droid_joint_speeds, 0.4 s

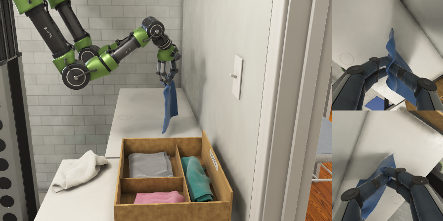R joints -11 19 107 16 -87 161, 599 -92 257, 2 2 -100, -82 -56 -3, 0, tips 0 -7 144, 12 4 146, -12 4 146. L joints -10 20 101 25 -87 147, 605 84 229, 2 -2 -100, 65 -76 3, 0, tips 0 11 145, 12 -5 147, -12 -5 147. Torso joints 727. Base. Camera 494 -1484 602, 7 94 -32, 100 -7 1

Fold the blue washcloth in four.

[0.02, 0.11, -0.09, 0.04, -0.01, -0.03, 1.00, 0.000, 0.000, 0.000, 0.000, 0.000, 0.000, 0.000, 0.000, 0.000, 0.01, 0.08, -0.06, 0.00, -0.03, 0.03, 1.00, 0.000, 0.000, 0.000, 0.000, 0.000, 0.000, 0.000, 0.000, 0.000, 0.000, 0.000, 0.000, 0.000]
